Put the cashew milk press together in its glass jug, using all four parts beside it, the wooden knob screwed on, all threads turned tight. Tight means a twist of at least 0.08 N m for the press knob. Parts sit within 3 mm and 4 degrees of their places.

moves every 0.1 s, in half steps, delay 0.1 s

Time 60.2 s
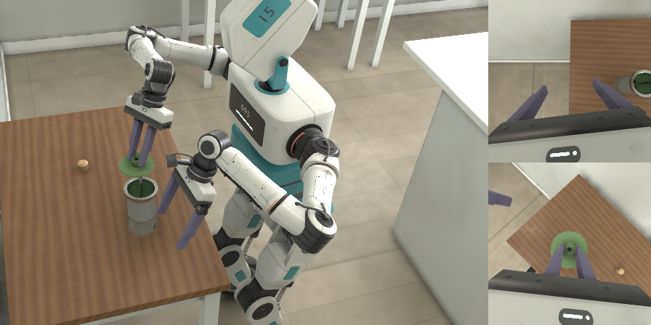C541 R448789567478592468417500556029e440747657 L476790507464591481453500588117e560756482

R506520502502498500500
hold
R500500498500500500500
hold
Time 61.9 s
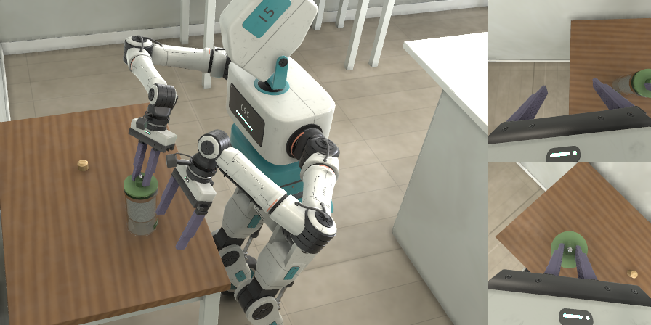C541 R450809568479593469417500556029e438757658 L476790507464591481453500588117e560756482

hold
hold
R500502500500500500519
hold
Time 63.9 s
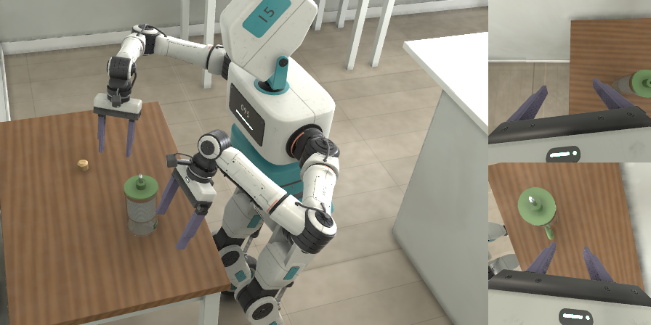C541 R426807596493597478400494506070e439760683 L476790507464591481453500588117e560756482

R454526546510464503500
R453530548512466501500
R453532548512466503500
R454536546512466503500
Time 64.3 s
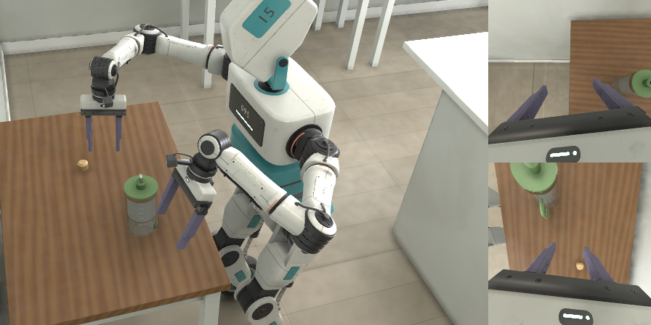C541 R416813606498599485402494479070e440762686 L476790507464591481453500588117e560756483

R454538546512466501500
R451542548510466501500
R449548549510466503500
R447556551512466503500
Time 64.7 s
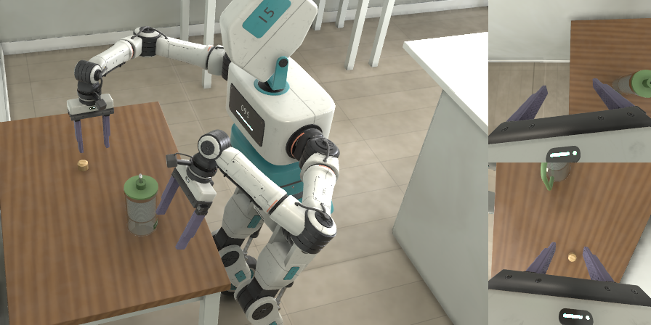C541 R406822617500600492411497454070e441765687 L476790507464591481453500588117e560756483

R447564549512468503500
R454572544508474502500
R462574534506482502500
R477560521
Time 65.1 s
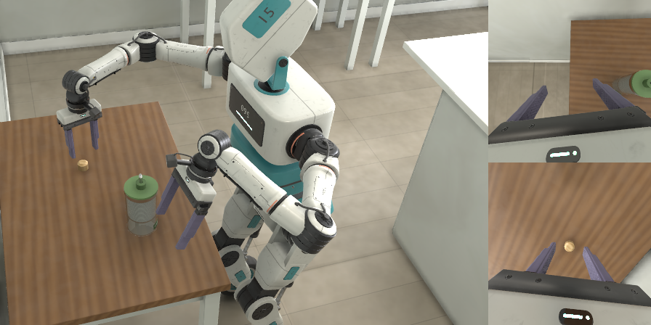C541 R395836627500600499423500436070e440769687 L476790507464591481453500588117e560756483

R490540507
R498520502500500500500
hold
hold
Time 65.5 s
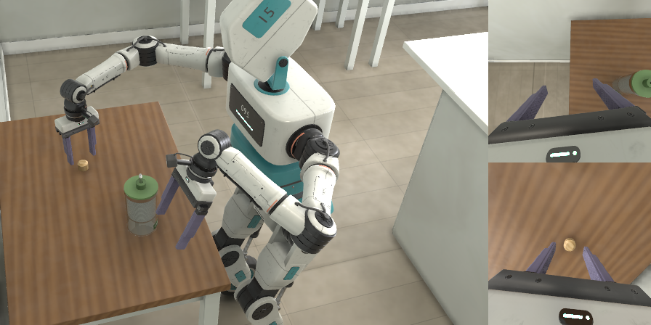C541 R393844629500600500425500434070e441773687 L476790507464591481453500588117e560756483

hold
hold
R500512500
R500528500
R500538500
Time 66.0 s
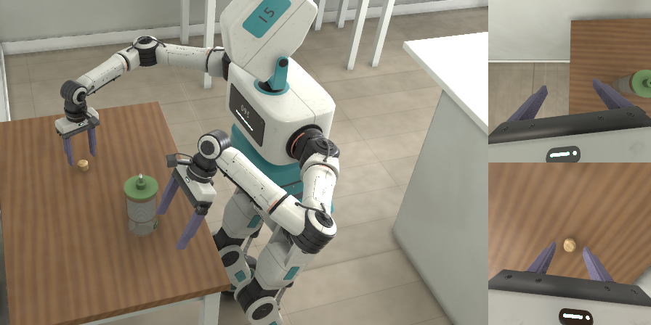C541 R393846629500600500425500434070e441773687 L476790507464591481453500588117e560756483

R500538500
R500532500
R500520500
R500510500
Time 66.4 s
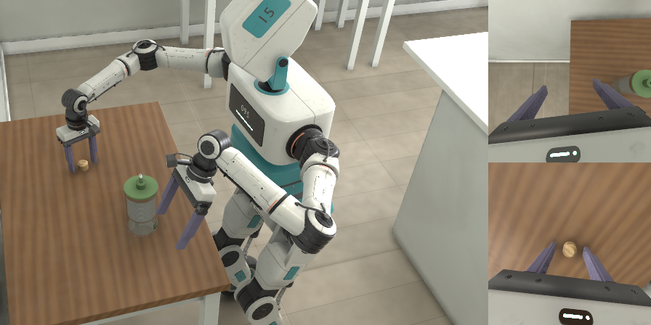C541 R393853629500600500425501434070e441776686 L476790507464591481453500588117e560756483

hold
hold
R500498498500500500460
R500500500500500500460
R500500500500500500460
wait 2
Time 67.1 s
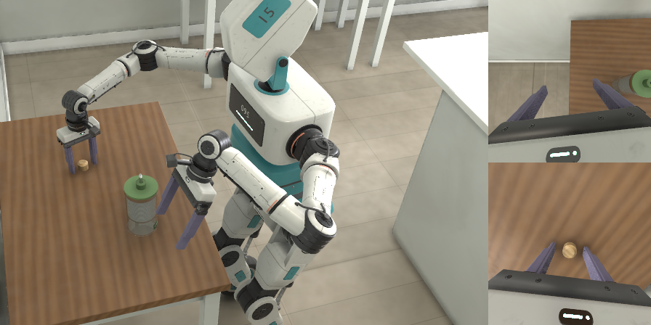C541 R393854629500600500425500434070e441777686 L476790507464591481453500588117e560756483

hold
R500500500500500500460
R500500500500500500460
R500500500500500500490
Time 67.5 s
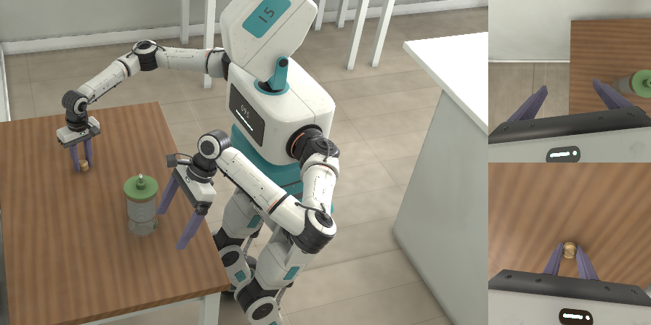C541 R393854629500600500425500434033e441777686 L476790507464591481453500588117e560756483

R500500500500500500490
R500500500500500500490
hold
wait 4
R502482498500498500500
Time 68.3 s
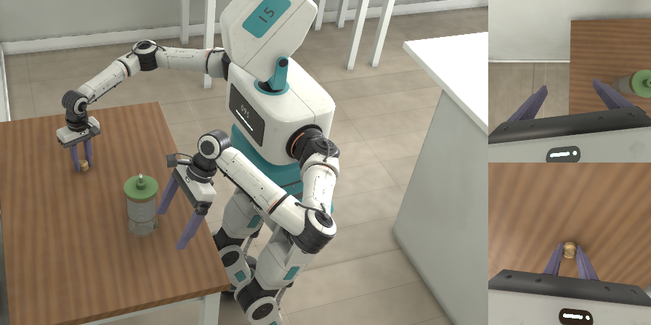C541 R393854629500600500425500434033e441777686 L476790507464591481453500588117e560756483

R504460494500494500500
R517442481500484500500e498468502
R530436468500474500500e496468496
R536436462500468500500
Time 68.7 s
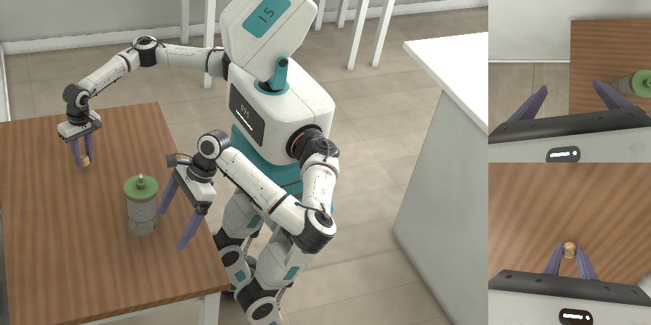C541 R396845626500600500431500428033e440773686 L476790507464591481453500588117e560756483

R538444460500464500500
R538450462500464500500
R536454462500464498500
R534458464500464498500
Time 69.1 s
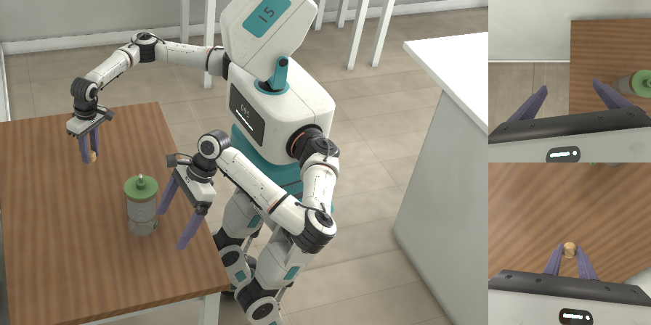C541 R404833617499600500452500412033e440769684 L476790507464591481453500588117e560756483

R534462464500464500500
R532462466500464500500
R532464468500466498500
R532466468500466498500
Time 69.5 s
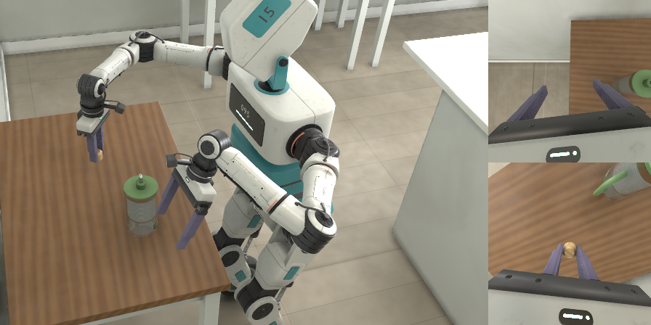C541 R411824610500600500478500403033e439765680 L476790507464591481453500588117e560756483

R532466468500464500500
R532468466500464500500
R530468466500464500500
R530468468500464500500
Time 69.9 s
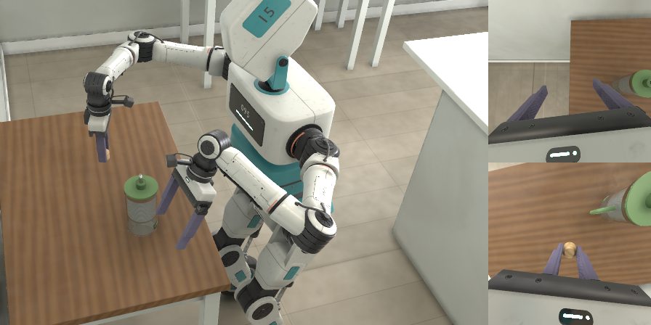C541 R418817602500600500505500400033e438762674 L476790507464591481453500588117e560756483

R532470468500466500500
R532468468500466500500
R532468466500464500500
R532470464500464500500
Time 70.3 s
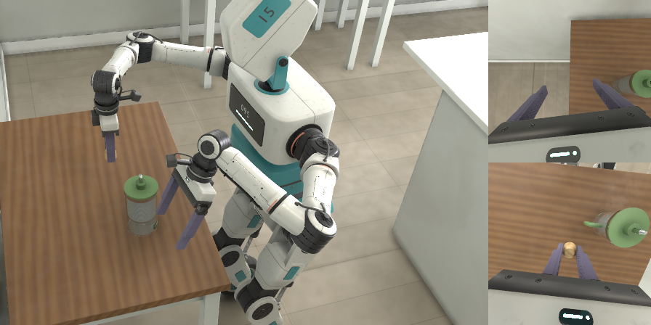C541 R425810595499600500531500405033e438759668 L476790507464591481453500588117e560756483

R534470464500464500500e504470466
R536468462500466500500e508458468
R536468462500466500500e508468464
R538468460500464498500e508478460
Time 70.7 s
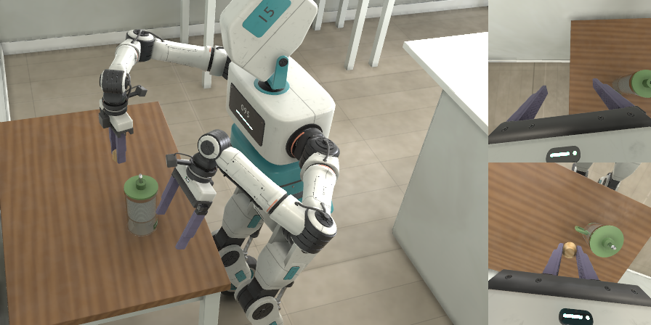C541 R432803587499600500556501417033e438753661 L476790507464591481453500588117e560756483

R540468456500464498500e512470459
R545468452500464500500e516462457
R549470448498466502500e519466451
R549478448498470500500
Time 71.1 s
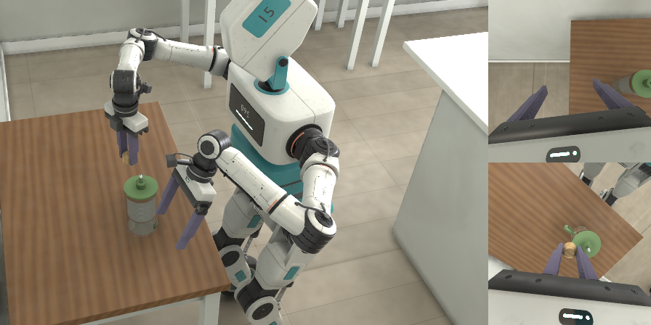C541 R442796577499600501576501435033e441746651 L476790507464591481453500588117e560756483

R545490452500474500500
R530504468500482500500
R515516485500490500500
R504516496
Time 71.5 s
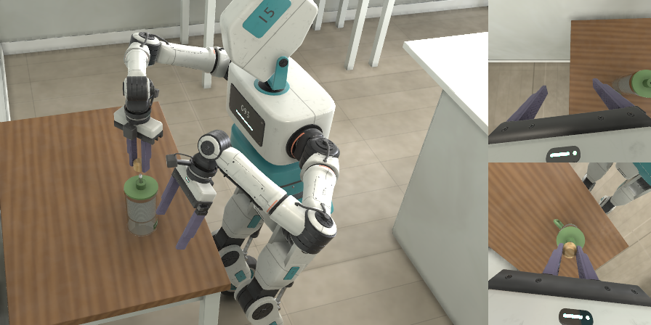C541 R450795568499600501586501449033e444743641 L476790507464591481453500588117e560756483

hold
hold
hold
hold
R500510500
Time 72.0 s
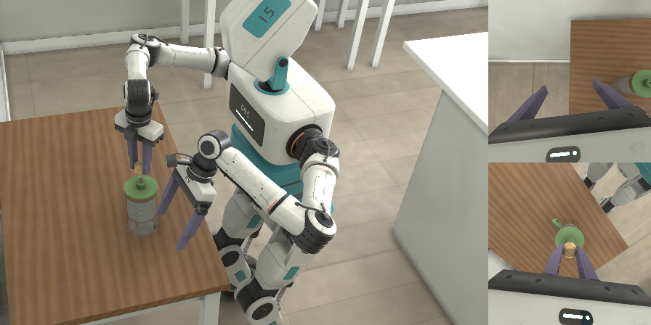C541 R450796568499600500586501450033e444745641 L476790507464591481453500588117e560756483

R500522500
R500524500500500498500
R500520500498502498500
R498516500498516500500
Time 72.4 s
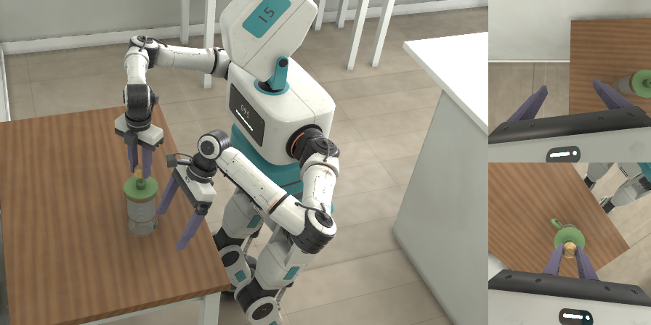C541 R450800568500600500586500450033e444746641 L476790507464591481453500588117e560756483

R500514500500536500500
R500512500500568500500
R500512500500594500500
R500512500500606498500
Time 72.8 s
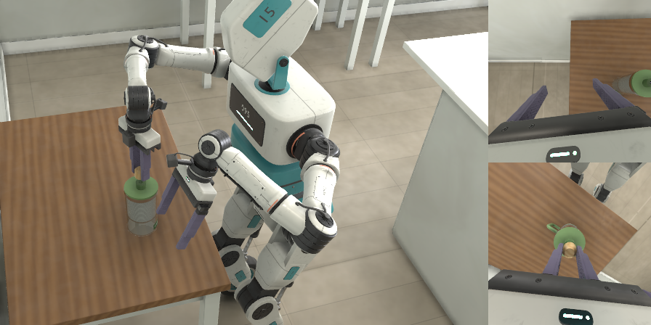C541 R450801568499600500562500421033e443747642 L476790507464591481453500588117e560756483

R500512500500610498500
R500512502500610498500e502486506
R500512502500610498500
R500512502500610500500
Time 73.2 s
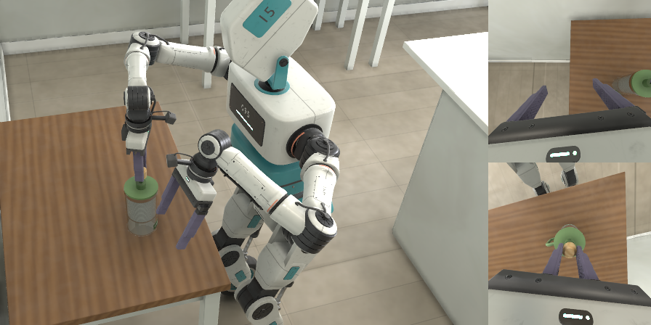C541 R450801568500600500485500401033e444744642 L476790507464591481453500588117e560756482

R500512500500610500500
R498512500500610500500
R498512502500610500500
R500512502500610500500e506484504
